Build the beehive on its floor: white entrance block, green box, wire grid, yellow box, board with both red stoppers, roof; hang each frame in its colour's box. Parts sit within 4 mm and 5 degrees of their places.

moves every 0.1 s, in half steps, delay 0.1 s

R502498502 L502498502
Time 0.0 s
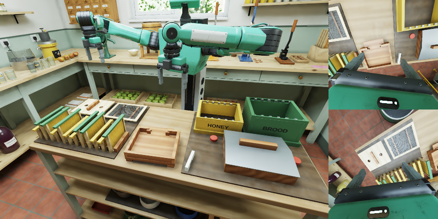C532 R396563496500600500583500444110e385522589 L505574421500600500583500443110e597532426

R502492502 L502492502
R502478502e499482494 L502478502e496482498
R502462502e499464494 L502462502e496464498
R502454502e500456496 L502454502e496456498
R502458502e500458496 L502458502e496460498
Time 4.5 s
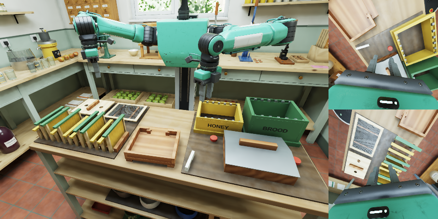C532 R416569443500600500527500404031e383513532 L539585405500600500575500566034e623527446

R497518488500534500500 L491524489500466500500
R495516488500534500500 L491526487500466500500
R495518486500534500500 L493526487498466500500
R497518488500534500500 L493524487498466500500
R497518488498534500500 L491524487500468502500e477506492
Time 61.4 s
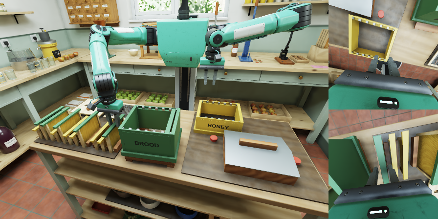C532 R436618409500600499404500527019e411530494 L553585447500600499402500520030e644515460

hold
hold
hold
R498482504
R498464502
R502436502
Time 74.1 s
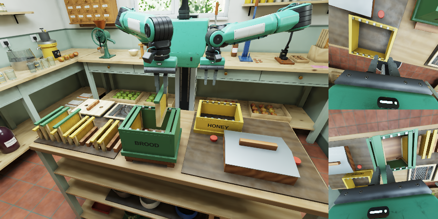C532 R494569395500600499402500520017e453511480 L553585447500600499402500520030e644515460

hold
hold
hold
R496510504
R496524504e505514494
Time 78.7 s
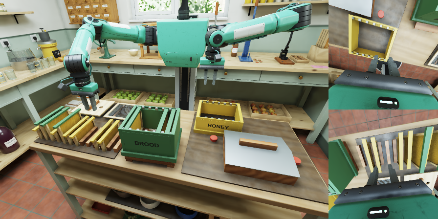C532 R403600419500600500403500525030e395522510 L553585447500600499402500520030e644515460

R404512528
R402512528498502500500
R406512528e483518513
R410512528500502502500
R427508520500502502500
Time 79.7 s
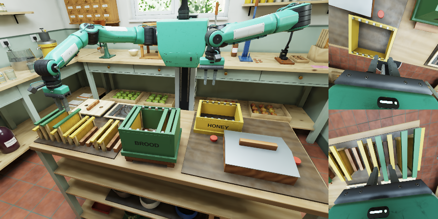C532 R369606428500600500404500527030e388528518 L553585447500600499402500520030e644515460

hold
hold
hold
R504496502
R506496499
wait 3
R500512504
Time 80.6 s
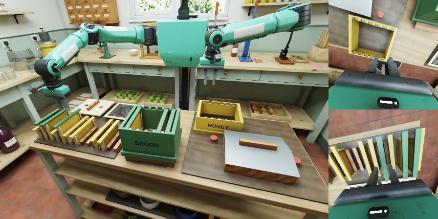C532 R370606428500600500404500527030e388528518 L553585447500600499402500520030e644515460

R500528502
R500540500
R500544502
R500538502
R502526502
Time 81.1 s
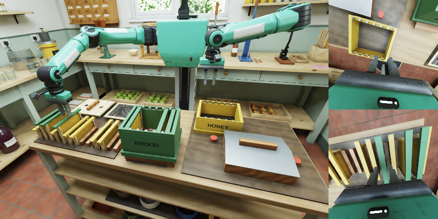C532 R369615428500600500404500527030e388534516 L553585447500600499402500520030e644515460

R502512504
hold
hold
R500498502500500500470
hold
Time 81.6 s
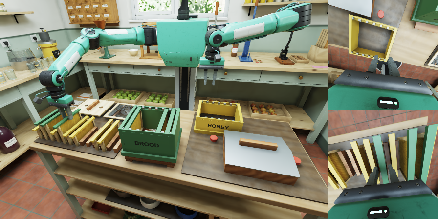C532 R369618428500600500404500527030e388535516 L553585447500600499402500520030e644515460

R502498502
hold
hold
hold
R502482502
R502462502
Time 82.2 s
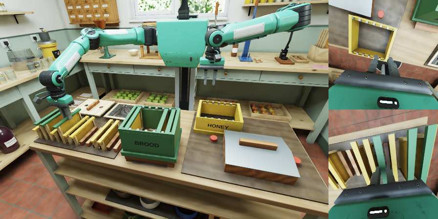C532 R369618428500600500404500527017e388534516 L553585447500600499402500520030e644515460

R502434502
R506410501
R522402498e508452501
R542408492e514454495
R567426484e519460486
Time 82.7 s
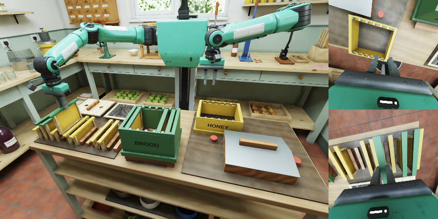C532 R372597427500600499404500527017e389523518 L553585447500600499402500520030e644515460

R585446479500498500500
R592460478
R598466478500498500500
R598466476500498500500
R598468476
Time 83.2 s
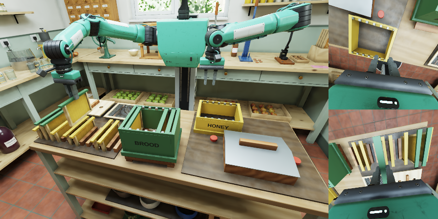C532 R396585421499600499403499525017e395515513 L553585447500600499402500520030e644515460

R598470476500498498500e541480462
R598468476
R596468476500498500500
R596468478
R596468478500498500500
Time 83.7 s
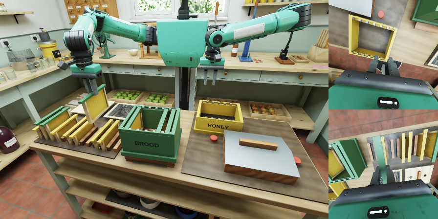C532 R423577413500600500403500524017e406509504 L553585447500600499402500520030e644515460

R594470476
R596472476500498500500
R598478476e567492458
R600484475498498500500e571494458
R600488475
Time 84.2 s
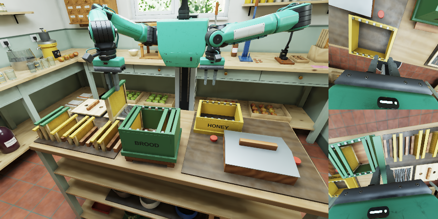C532 R451570406499600500403499522017e422505494 L553585447500600499402500520030e644515460

R598494476500498498500
R598498476500498498500
R594498476498498500500
R589498478
R565498486500498500500
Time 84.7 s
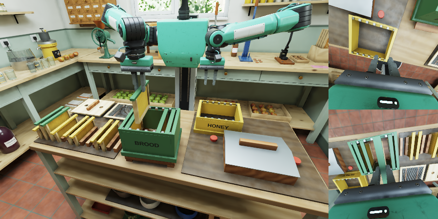C532 R478569398500600499402500520017e442508484 L553585447500600499402500520030e644515460

R540498493
R516498499
R502498502
hold
hold
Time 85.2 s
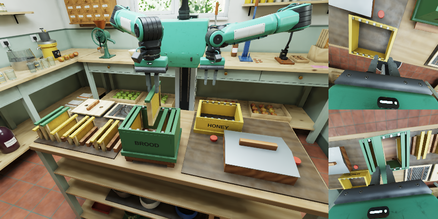C532 R486569396500600500402500520017e447509482 L553585447500600499402500520030e644515460

R500498504
hold
hold
hold
R496498504
R495498506
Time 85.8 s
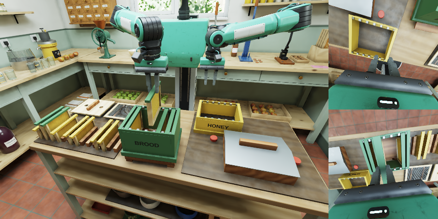C532 R486569396500600500402500520017e447509482 L553585447500600499402500520030e644515460

hold
hold
hold
R498510502
R498526502
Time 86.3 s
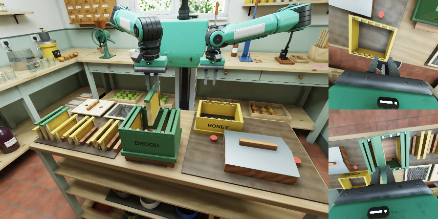C532 R486569397500600500402500520017e446510482 L553585447500600499402500520030e644515460

R498548502
R498566502
R498576502e501536490
R498580502
R498574504
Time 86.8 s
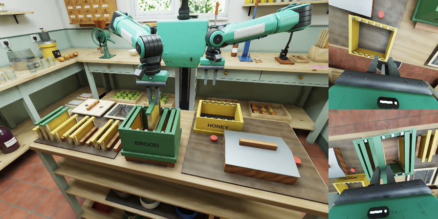C532 R486586396500600500402500520017e445518480 L553585447500600499402500520030e644515460

R498566504
R498548504
R498532504
R498520504
R498512504
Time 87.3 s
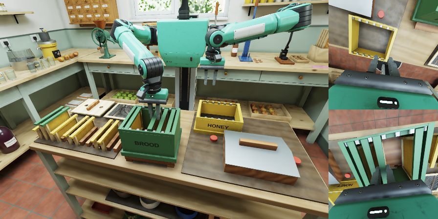C532 R486601396500600500402500520017e445524479 L553585447500600499402500520030e644515460

R498506502
R498504502
hold
hold
R498498504500500500510
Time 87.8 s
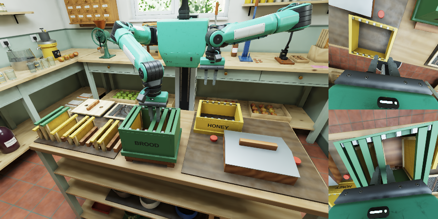C532 R486603396500600500402500520017e445525478 L553585447500600499402500520030e644515460

R498498504500500500504
R500496504
R500482502
R496466504
R485444507
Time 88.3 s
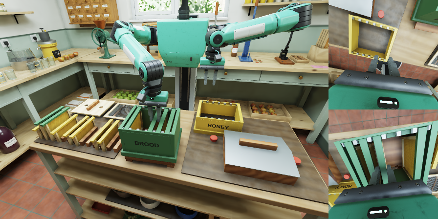C532 R486601396500600500402500520021e445523479 L553585447500600499402500520030e644515460

R469430511500500500509
R443444519
R420470527500502500500
R406494528e436490527
R404508528e438496529
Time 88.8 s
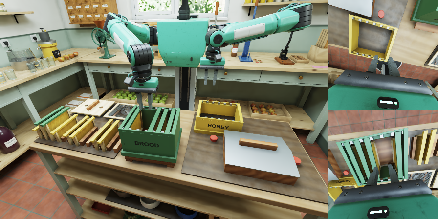C532 R471589400500600499402500521030e431515486 L553585447500600499402500520030e644515460

R404512530500502500500e438502529
R402512530e438504531
R402510530
R402512530500502500500
R402514530
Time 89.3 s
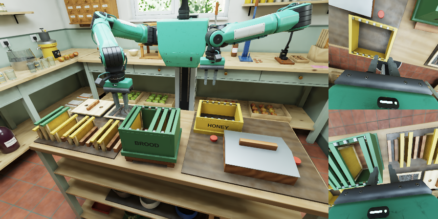C532 R444592408500600499402500522030e413515496 L553585447500600499402500520030e644515460

R402512530
R402512530500502500500
R404512530
R404512530500502500500e466512529
R404510528
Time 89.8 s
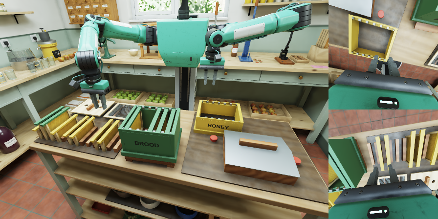C532 R417596415500600499403500523030e400518507 L553585447500600499402500520030e644515460

R404510528500502500500
R404512530
R404512530500502500500
R404512528
R404512528500502502500
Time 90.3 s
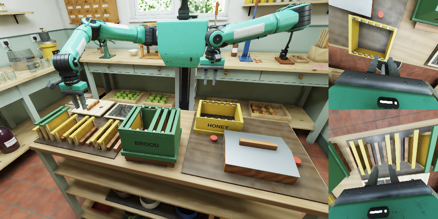C532 R390600423500600499403501525030e391523515 L553585447500600499402500520030e644515460

R404512530e487518511
R404512530500502500500
R406510528
R410510528
R416510525500502502500
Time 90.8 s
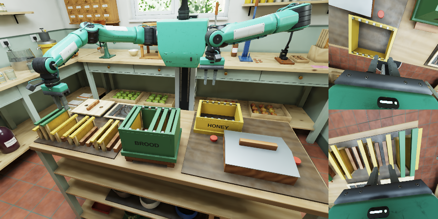C532 R363604430501600500403501526030e387529519 L553585447500600499402500520030e644515460

R437506519
R465502513
R485500507
R494498504
hold
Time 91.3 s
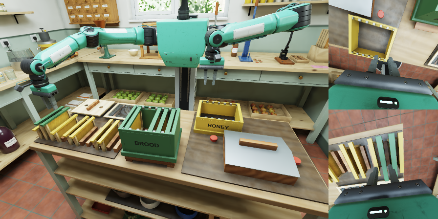C532 R350606434500600500404500527030e387533519 L553585447500600499402500520030e644515460

hold
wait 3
R506496501
R508496501
hold
hold
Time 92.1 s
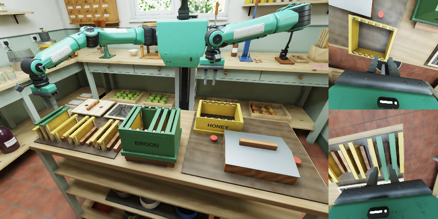C532 R351606433500600500404500527030e387532519 L553585447500600499402500520030e644515460

R502500502
R502512502
R500528502
R500538502
R500542502
R502538502
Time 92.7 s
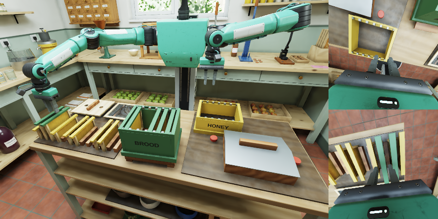C532 R351613433500600500404500527030e387537517 L553585447500600499402500520030e644515460

R502526502
R502512502
hold
hold
R502498502498500500470
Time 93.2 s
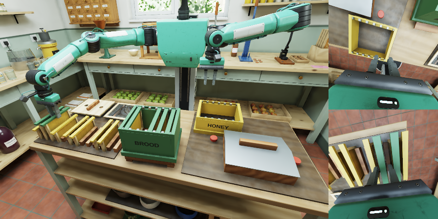C532 R350618433500600500404500527030e388539517 L553585447500600499402500520030e644515460

R502498502
R502496504
hold
hold
hold
R502482502
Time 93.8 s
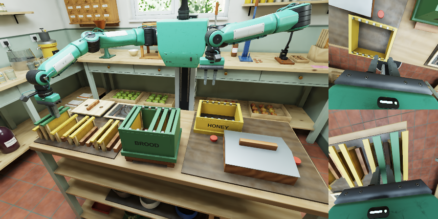C532 R350618433500600499404500527017e387539517 L553585447500600499402500520030e644515460

R502462502
R504434502
R508412503e502456498
R522402498
R542408492
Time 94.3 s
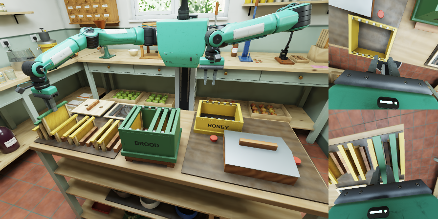C532 R351603433500600499404500527017e386529520 L553585447500600499402500520030e644515460

R567428484
R587450479500498500500
R596464476
R596470476
R598474476500498498500e524476474
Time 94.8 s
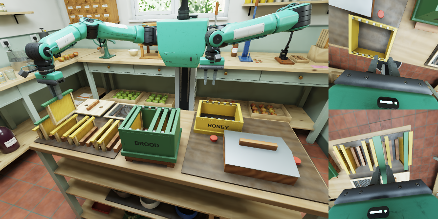C532 R372587427499600499403500526017e389519520 L553585447500600499402500520030e644515460

R600474475
R598474476500498500500
R598472476
R598472474500498500500
R598474476
